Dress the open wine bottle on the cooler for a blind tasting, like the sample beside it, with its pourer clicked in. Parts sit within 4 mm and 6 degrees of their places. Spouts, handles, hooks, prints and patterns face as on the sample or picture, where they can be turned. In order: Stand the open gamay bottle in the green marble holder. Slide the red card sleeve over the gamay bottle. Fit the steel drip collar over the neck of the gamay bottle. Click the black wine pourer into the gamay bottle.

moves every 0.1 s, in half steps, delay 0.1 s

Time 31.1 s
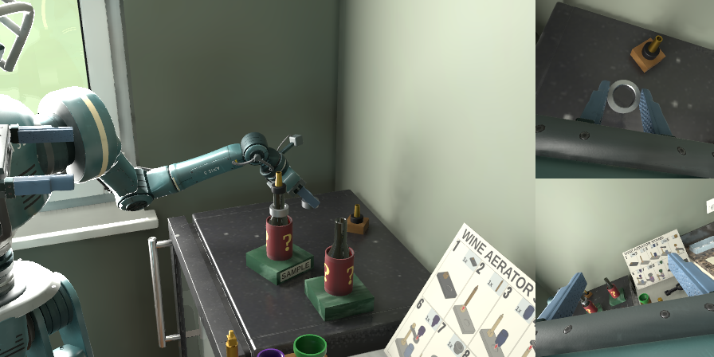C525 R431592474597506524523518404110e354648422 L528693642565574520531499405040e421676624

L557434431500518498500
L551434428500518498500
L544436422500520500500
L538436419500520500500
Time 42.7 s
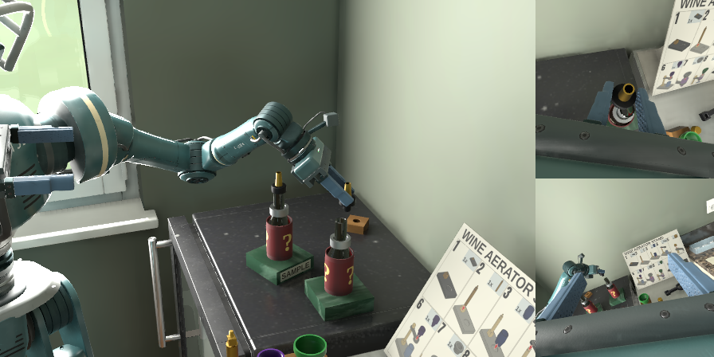C525 R431592474597506524523518404110e354648422 L538656567570571490485500401031e456658619

L490506490
L479512480
L481520482
L491522492
L496526497
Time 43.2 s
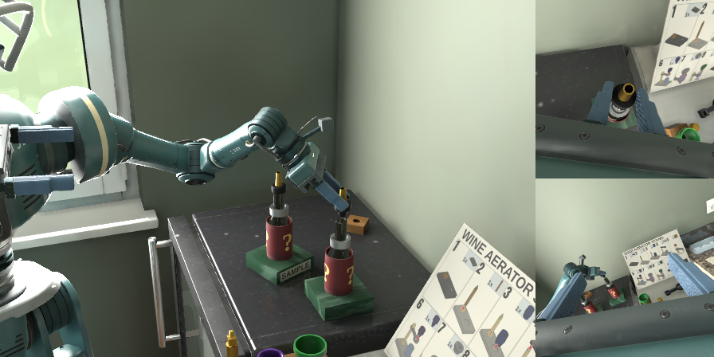C525 R431592474597506524523518404110e354648422 L535659564570570490485500401031e455660619

L498526498
L500524500
L500524500500500502500
L502526500
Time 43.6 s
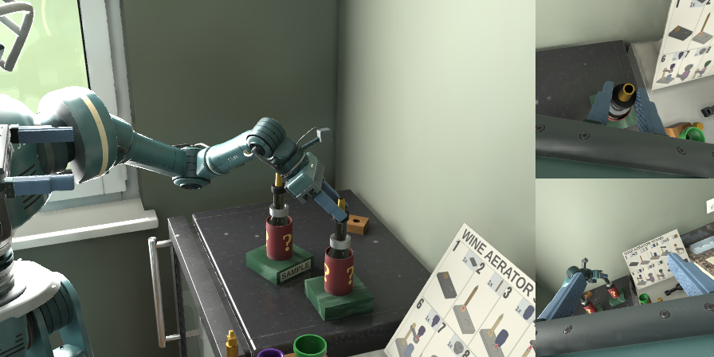C525 R431592474597506524523518404110e354648422 L535664564570570490485500401031e453663619

L500530500501500504500
L502532500
L502530500501500508500
hold
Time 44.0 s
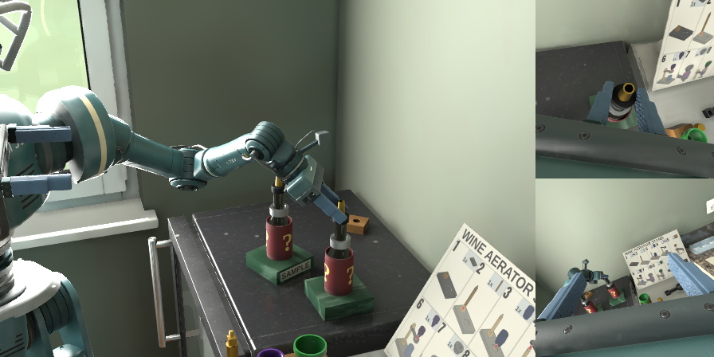C525 R430592474597506524523518404110e353648422 L535664564571569490485500401031e452663619

hold
L500518500501500506500
L500506500501500504500
L502498500
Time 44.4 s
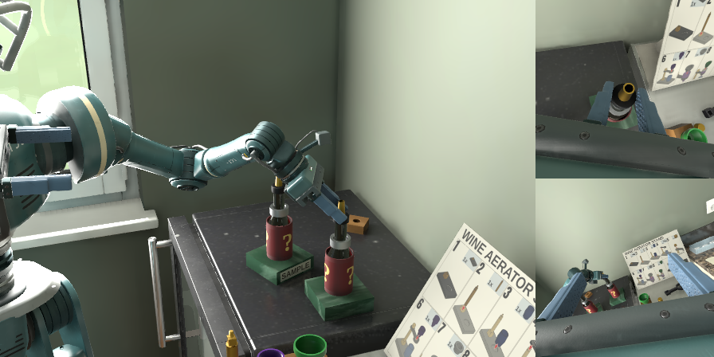C525 R430592474597506524523518404110e354648422 L535664564571570490485500401031e452663619

L500492500500500502500
hold
L500490500
hold
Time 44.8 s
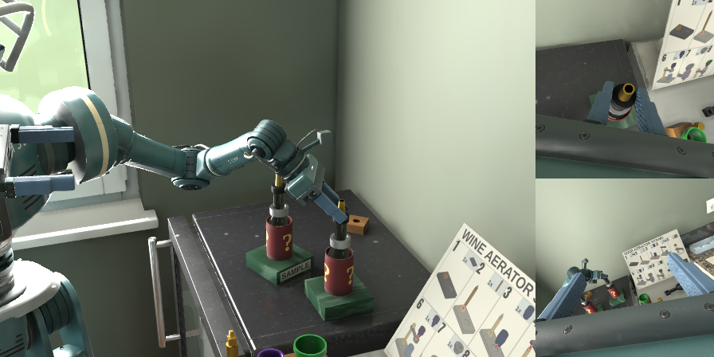C525 R431592474597507524523518404110e354648422 L535664564570571490485500401031e453662619

hold
hold
L498504500
L498508500500500500520
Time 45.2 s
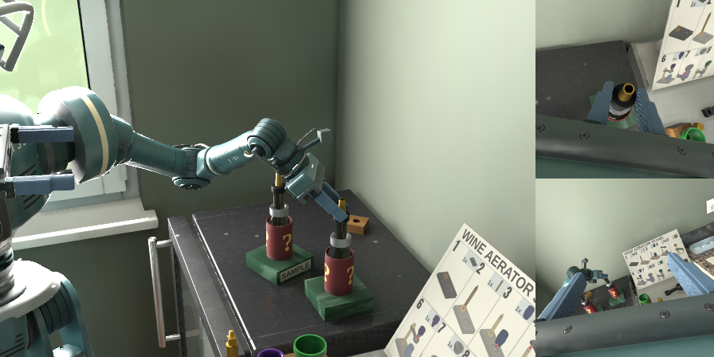C525 R431592474597506524523518404110e354648422 L535663564570570490485500401031e453662619

hold
L500502502
hold
hold
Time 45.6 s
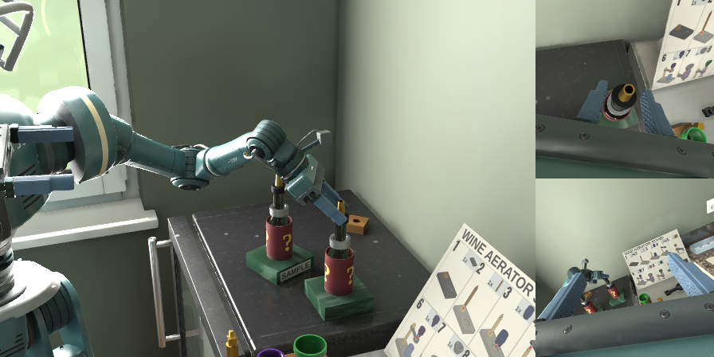C525 R431592474597506524523518404110e354648422 L535664564570570490485500401051e453663619

hold
L498498500
L489490502
L476478508
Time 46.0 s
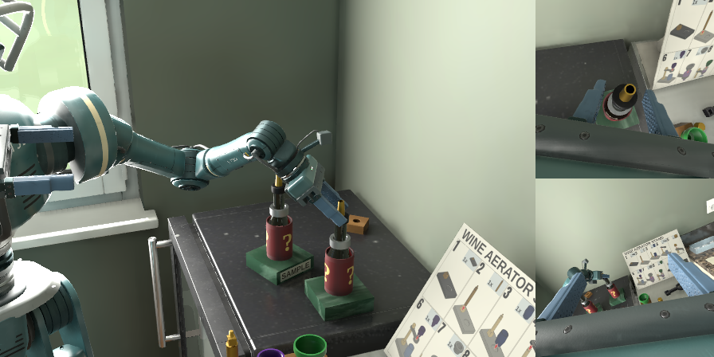C525 R431592474597506524523518404110e354648422 L535664564570571490485500401051e452663619

L465472524
L458472543
L451474560
L447472572
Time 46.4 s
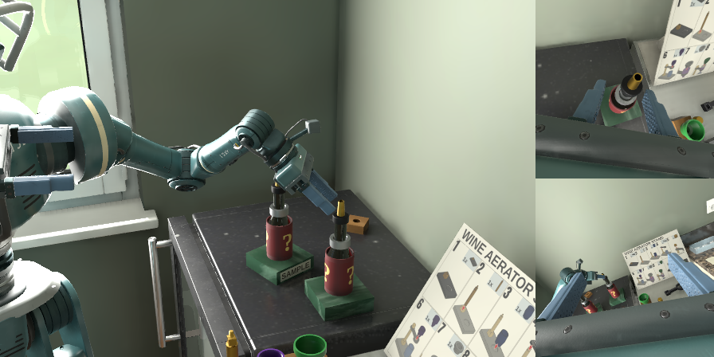C525 R431592474597506524523518404110e354648422 L527659571570570489485500401051e446666621

L446472576
L446474576
L451476573e455516512
L456478567e455500523
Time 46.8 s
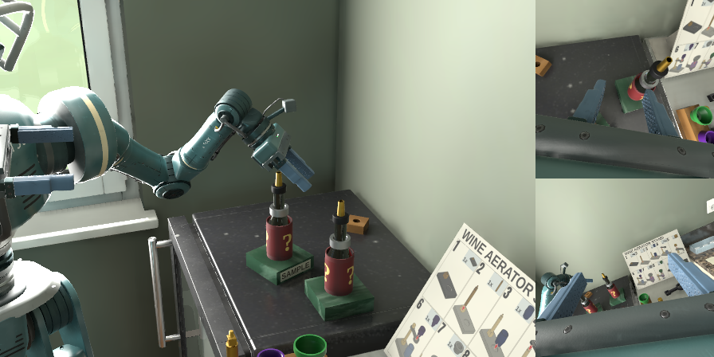C525 R431592474597506524523518404110e354648422 L516653586570570489485500401051e436671623

L465482549e466494522
L476488532e474490520
L489496516e485494514
Le493496507
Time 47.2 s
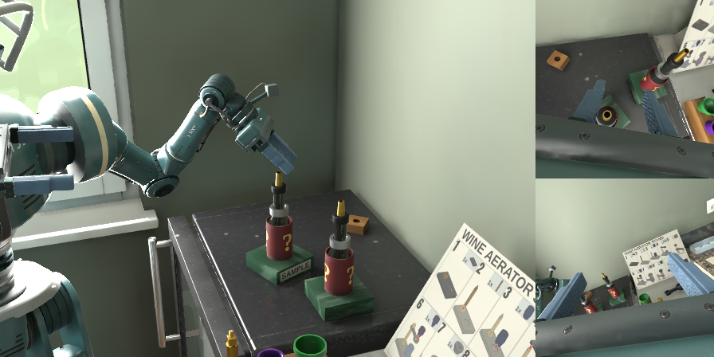C525 R431592474597506524523518404110e354648422 L509650595570570490485500401051e430669627

hold
hold
hold
hold
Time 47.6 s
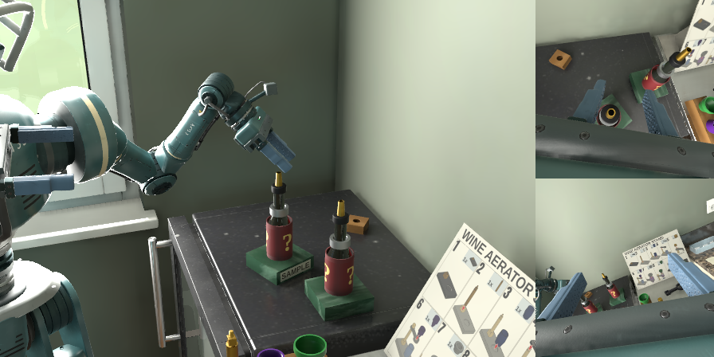C525 R431592474597506524523518404110e354648422 L509650596570570490485500401051e430669627

hold
hold
hold
hold
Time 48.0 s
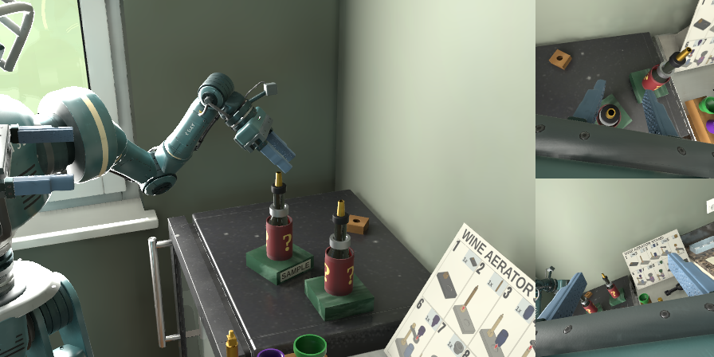C525 R431592474597506524523518404110e354648422 L509650596570571490485500401051e430669627

hold
hold
hold
hold
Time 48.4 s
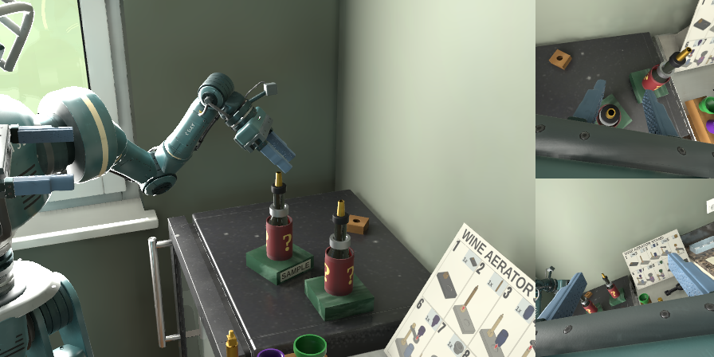C525 R431592474597506524523518404110e354648422 L509650596570571490485500401051e430669627

done
